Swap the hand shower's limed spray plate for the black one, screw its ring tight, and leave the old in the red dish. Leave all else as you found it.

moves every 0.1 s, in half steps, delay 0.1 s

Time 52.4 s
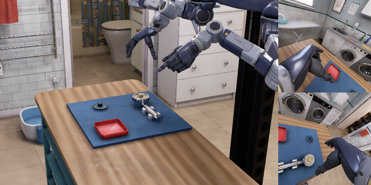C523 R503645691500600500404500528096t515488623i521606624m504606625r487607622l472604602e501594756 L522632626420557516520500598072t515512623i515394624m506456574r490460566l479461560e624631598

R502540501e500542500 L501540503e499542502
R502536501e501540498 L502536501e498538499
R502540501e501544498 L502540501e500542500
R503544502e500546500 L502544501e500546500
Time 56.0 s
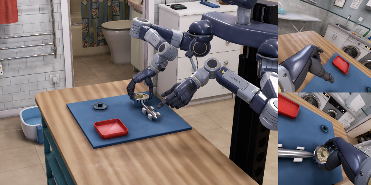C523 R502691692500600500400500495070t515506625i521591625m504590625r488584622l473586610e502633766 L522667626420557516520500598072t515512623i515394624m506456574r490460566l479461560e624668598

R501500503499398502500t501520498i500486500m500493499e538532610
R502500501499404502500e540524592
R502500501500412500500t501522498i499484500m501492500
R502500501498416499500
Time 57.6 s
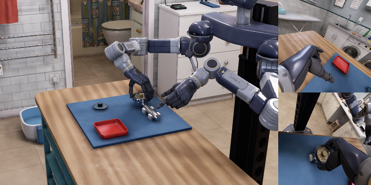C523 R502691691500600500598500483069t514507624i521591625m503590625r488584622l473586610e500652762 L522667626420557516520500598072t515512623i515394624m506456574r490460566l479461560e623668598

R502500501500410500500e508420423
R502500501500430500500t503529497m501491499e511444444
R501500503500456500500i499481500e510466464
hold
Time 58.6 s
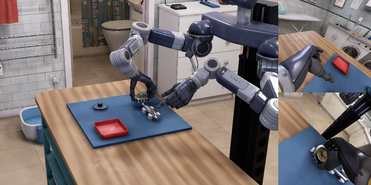C523 R502691691500600500584500554069t515507625i521591625m504590625r488584622l473586610e501633745 L522667626420557516520500598072t515512623i515394624m506456574r490460566l479461560e624668598

R501500503500510500500t500498500i500503500m500503500r500504500
R501500503499538502500t501497500i500504500m500503500r500505500l501502500
R501500503499574502500t501490500i500508500m500508500r500512500l500509497e496500552
R500498504500598500500t500492500i500504500m500506500r500511500l500510496
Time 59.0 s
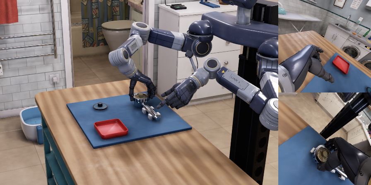C523 R502691691500600500590500543076t515503625i520595625m503593625r488588622l473588610e501633748 L522667626420557516520500598072t515512623i515394624m506456574r490460566l479461560e624668598

R500498504500604500500l499508497e507492589
R500500504498604499500t500499500i501498500l499506497e510508598
R501498503498604499500m501500500e515530603
R501498503500604500500
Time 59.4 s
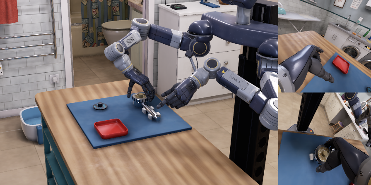C523 R501691692500600501595501469089t515495625i520599625m503599625r487599622l472596606e502633767 L522667626420557516520500598072t515512623i515394624m506456574r490460566l479461560e624668598

R502498504500604500500e531514594
R502498504499600502500
R503498502497594501500e536492567
R503498502500588500500e529496548
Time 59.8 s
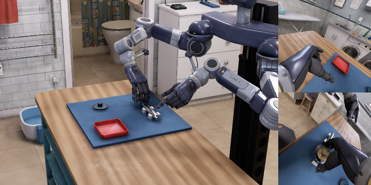C523 R501691692500600501546501411089t515495625i521598625m504599625r487599622l473595607e509635787 L522667626420557516520500598072t515512623i515394624m506456574r490460566l479461560e624668598

R504498500498582499500e521502534
R504498500498578499500e514500520
R504500500500574500500e502504504
R503498499500574500500e492512490
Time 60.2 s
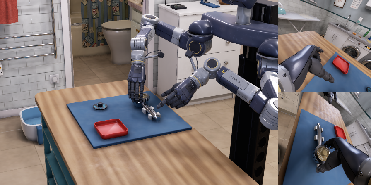C523 R502691693501600500484500401089t515495625i521598625m504599625r487599622l473595607e514634796 L522667626420557516520500598072t515512623i515394624m506456574r490460566l479461560e624668598

R503498499500576500500e479530478
R503498499500584500500e463550456
R503500499500594500500e454534425
R503500499502600501500
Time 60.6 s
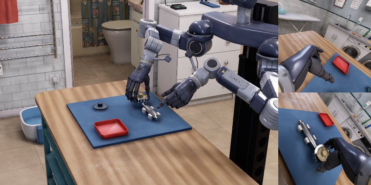C523 R502691693501600500433501426089t515495625i521598625m504599625r487599622l473595607e510641791 L522667626420557516520500598072t515512623i515394624m506456574r490460566l479461560e624668598

R501498498502602501500
R502498497502604501500e470460374
R503500499503606499500e489428376
R502500501503606499500e504424385
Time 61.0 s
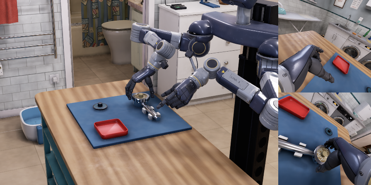C523 R502691692501600499400501493089t515495625i521598625m504599625r488599622l473595607e502637768 L522667626420557516520500598072t515512623i515394624m506456574r490460566l479461560e623668598

R503498499502606501500e511444401
R503496499502592501500e513466421
R500496500502570501500e511480448
R500498500500542500500e507488469
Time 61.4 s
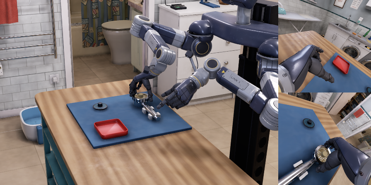C523 R502691692500600500423500564089t515495625i521598625m504599625r488599622l473595607e503625747 L522667626420557516520500598072t515512623i515394624m506456574r490460566l479461560e624668598

R502500501500516500500
hold
hold
R502498501
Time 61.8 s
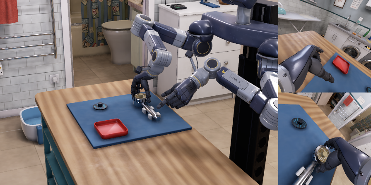C523 R502691692500600500437500577089t515495625i521598625m504599625r488599622l473595607e504623743 L522667626420557516520500598072t515512623i515394624m506456574r490460566l479461560e624668598

hold
Rt500504500i500495500m500495500r500496500l500494502
Rt500511500i500488500m500488500r500489500
Rt500511500i500488500m500488500r500489500l500494502
R502500501500498500500t500510500i499500500m500495500r500491500l499498500
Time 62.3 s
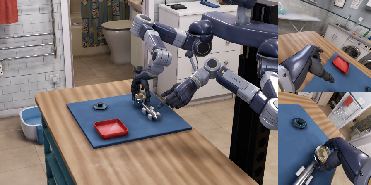C523 R502691692500600500436500577074t515502625i521591625m504591625r488591622l473587610e504623743 L522667626420557516520500598072t515512623i515394624m506456574r490460566l479461560e624668598

R502500501500496500500t500504500i500497500m500500499l499501499
R502498501500490500500t500518500i500490500m500496499
R501498503500476500500t501530498i500482500m500492499e495510516
R501498503498442499500t501532497i499481500m500491500e489522540
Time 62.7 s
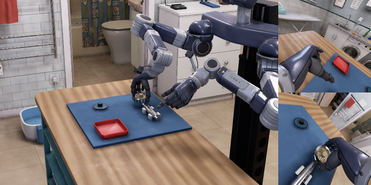C523 R502691692500600500432500573071t515505625i521590625m504590625r488585622l473583611e504623744 L522667626420557516520500598072t515512623i515394624m506456574r490460566l479461560e624668598

R501500505500412500500t501533496i499479499m500489499r500498500l499502498e484538568
R501500505500398500500e488544589
R501498505500396500500e496544606
R501498506500396500500e507548615
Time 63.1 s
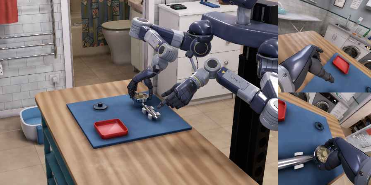C523 R502691692501600500401501516069t516506625i521590625m504589625r488584622l473585609e502630757 L522667626420557516520500598072t515512623i515394624m506456574r490460566l479461560e624668598

R500498504498398499500
R501498503498402499500
R501498503499404502500e537540600
R501498503500410500500
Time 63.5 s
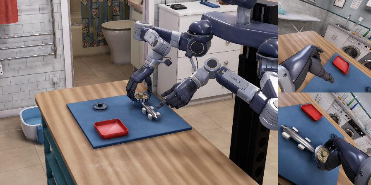C523 R502691692500600501417501444069t516506625i521590625m504589625r488583622l472585609e505640782 L522667626420557516520500598072t515512623i515394624m506456574r490460566l479461560e624668598

R499498502498416499500
R499498502498416499500
R499498502498416499500e507540511
R497498501499418497500t499532496m501489499
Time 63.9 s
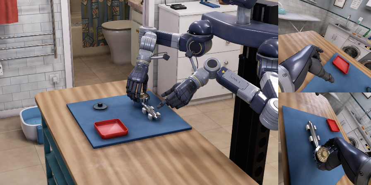C523 R502691692500600501469500405069t516506625i521590625m504589625r488583622l472585609e512649794 L522667626420557516520500598072t515512623i515394624m506456574r490460566l479461560e624668598

R497498501501412498500
R497498501501404498500e475536449
R500498500499400497500
R500498500499398497500e465506420
